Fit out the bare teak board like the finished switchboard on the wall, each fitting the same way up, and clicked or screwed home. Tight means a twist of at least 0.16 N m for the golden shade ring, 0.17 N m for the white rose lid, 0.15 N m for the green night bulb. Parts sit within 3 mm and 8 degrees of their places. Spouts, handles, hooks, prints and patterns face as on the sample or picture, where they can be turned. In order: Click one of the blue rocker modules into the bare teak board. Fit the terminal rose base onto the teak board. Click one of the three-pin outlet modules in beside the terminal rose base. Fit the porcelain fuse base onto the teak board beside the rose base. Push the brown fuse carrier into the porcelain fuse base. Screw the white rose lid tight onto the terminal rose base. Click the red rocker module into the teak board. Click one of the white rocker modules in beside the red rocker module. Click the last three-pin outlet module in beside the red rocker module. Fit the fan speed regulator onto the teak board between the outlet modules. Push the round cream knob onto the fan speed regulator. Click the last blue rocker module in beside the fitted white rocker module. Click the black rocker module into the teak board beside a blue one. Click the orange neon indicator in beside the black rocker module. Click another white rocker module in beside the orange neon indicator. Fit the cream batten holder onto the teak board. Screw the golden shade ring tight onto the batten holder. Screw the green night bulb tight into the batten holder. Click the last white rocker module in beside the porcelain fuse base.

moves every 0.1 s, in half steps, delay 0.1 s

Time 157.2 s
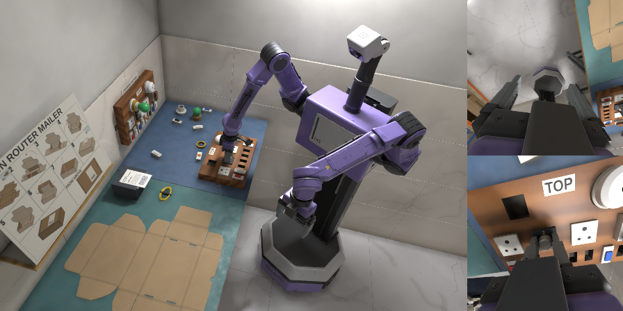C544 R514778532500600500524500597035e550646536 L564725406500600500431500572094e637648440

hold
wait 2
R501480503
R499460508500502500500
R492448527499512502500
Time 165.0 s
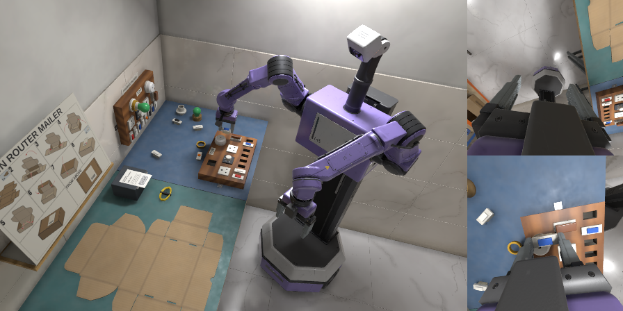C544 R512765568504598520597500477051e556652521 L564725406500600500431500572094e637648440

R549500382e571468507
R548500381e563470515
R548502381e555472520
R548500379e545476522
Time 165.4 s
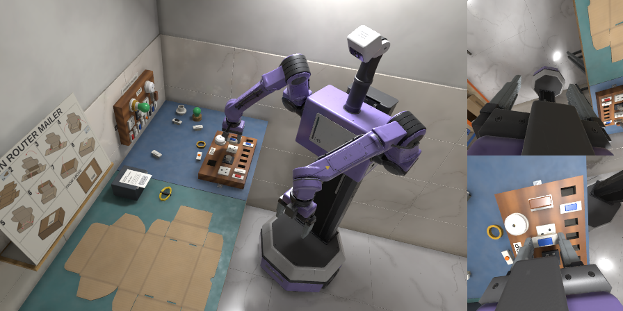C544 R520765549505598520597500477051e568648519 L564725406500600500431500572094e637648440

R547500383e533478523
R541502396e520484520
R533508414e504490515
R523518442e484496511
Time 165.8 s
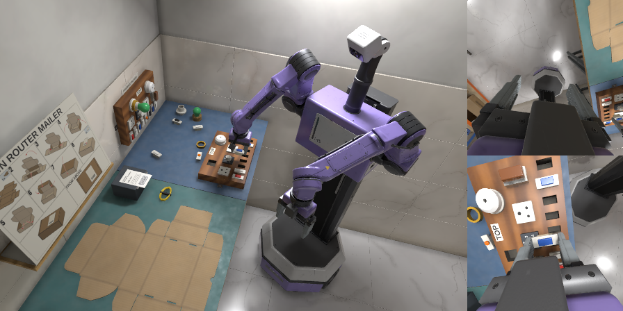C544 R527765531504598520597500477051e575644522 L564725406500600500431500572094e637648440

R513530466e466502507
R505540485e453508503
R501544494e451514496
R501538498e462514492
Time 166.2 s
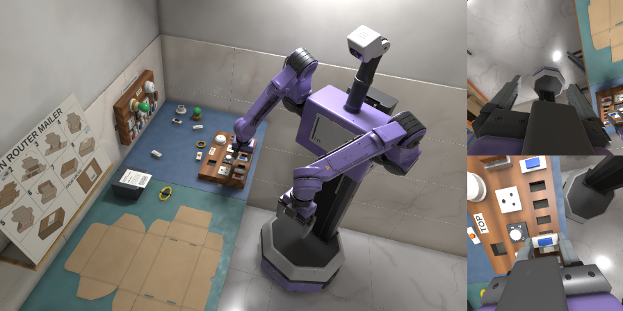C544 R530769524505598520597500477051e571644523 L564725406500600500431500572094e637648440

R501526498e475512491
R501514498e487506494
hold
R500502500
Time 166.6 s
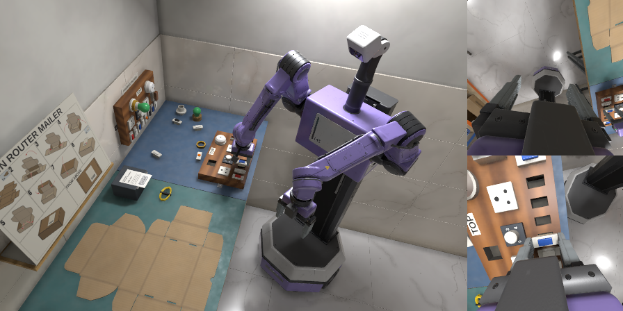C544 R530774524505598519597500477051e566646522 L564725406500600500431500572094e637648440

hold
hold
R500502500
R500504500
R501506498
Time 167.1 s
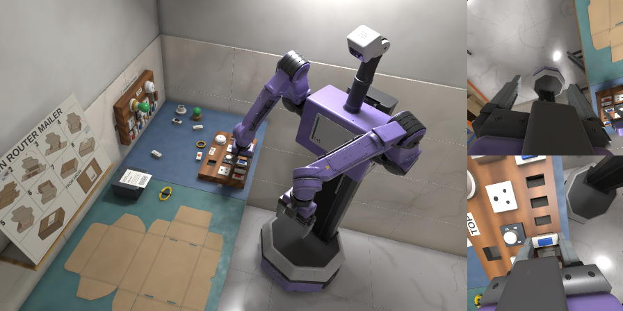C544 R530775524505598519597500477051e565647522 L564725406500600500431500572094e637648440

R500508500
R502510501
R502510501
R500508500
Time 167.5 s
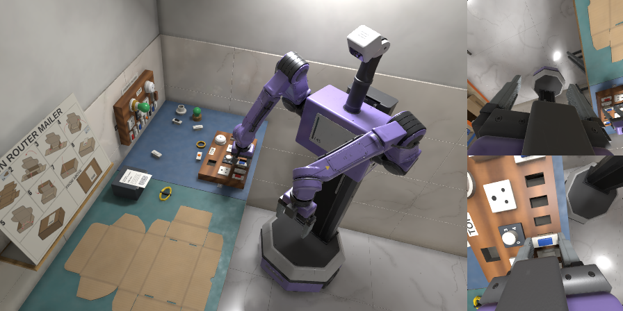C544 R530776524505598519597500477051e565647521 L564725406500600500431500572094e637648440

hold
hold
hold
R500510500
R500518500
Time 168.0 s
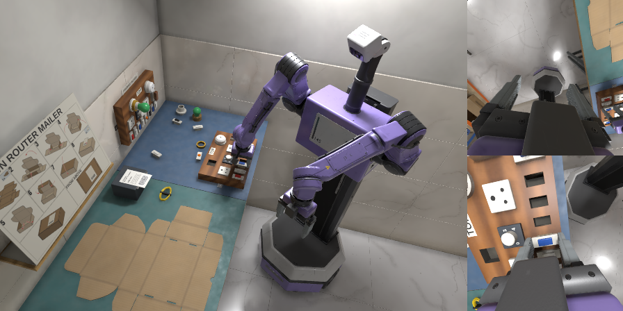C544 R530777524505598520597500477051e564648521 L564725406500600500431500572094e637648440

R500524500
R500528500
R500530500
R500532500
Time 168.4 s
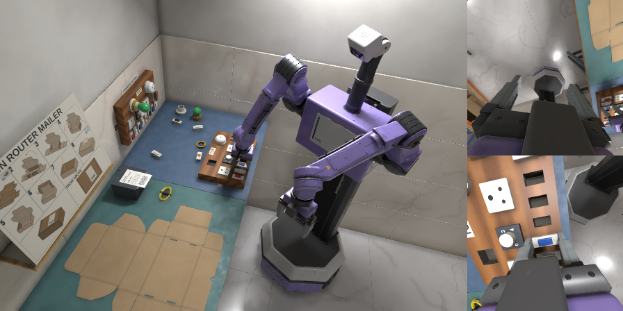C544 R530779524505598520597500477051e563649519 L564725406500600500431500572094e637648440

hold
hold
R500516500
R500506500
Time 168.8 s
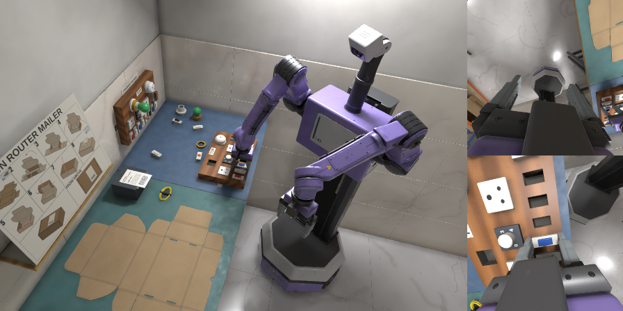C544 R530779524504598520597500477051e562650519 L564725406500600500431500572094e637648440

R500504500
hold
hold
hold
hold
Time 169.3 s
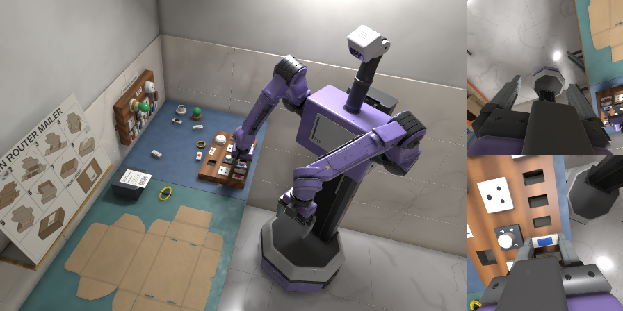C544 R530779524504598520597500477051e563650519 L564725406500600500431500572094e637648440

R500502500
R500500500
R500498500
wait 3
R500498500500500500510
R500498500500500500505
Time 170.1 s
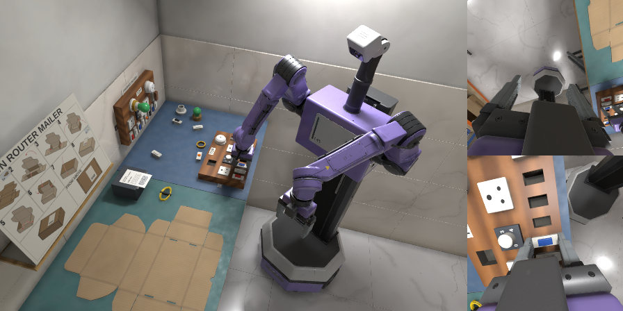C544 R530779524505598520597500477051e563649519 L564725406500600500431500572094e637648440

hold
hold
hold
hold
R499486502
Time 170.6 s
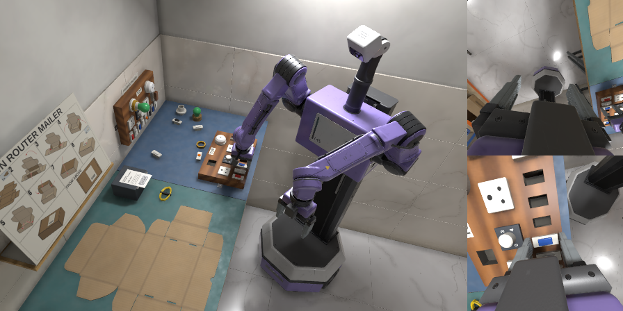C544 R530779524505598520597500477056e563649519 L564725406500600500431500572094e637648440

R495470507500498500500
R480448522497490501500
R460438542497482501488
R435450563496472500500
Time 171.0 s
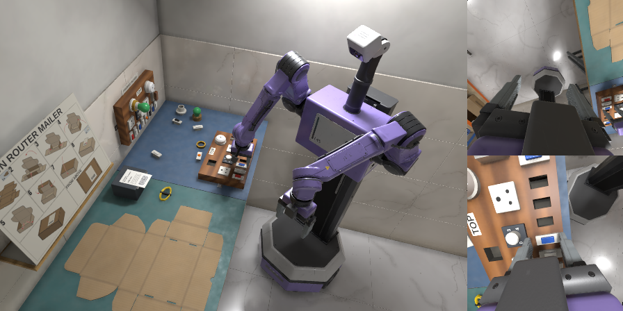C544 R528774525504598519598500479056e565647521 L564725406500600500431500572094e637648440

R416470583496464500500
R404488596494458499500e430492581
R400498600494454499500e422498588
R399500602494454499500e423504595
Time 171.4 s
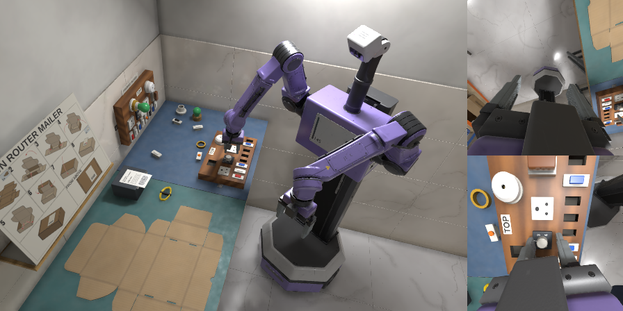C544 R515769538500599516600500499044e560643532 L564725406500600500431500572094e637648440

R401502603496454500500e430510596
R399500602495454502500e434516600
R399502602496454500500
R398502604494454499500
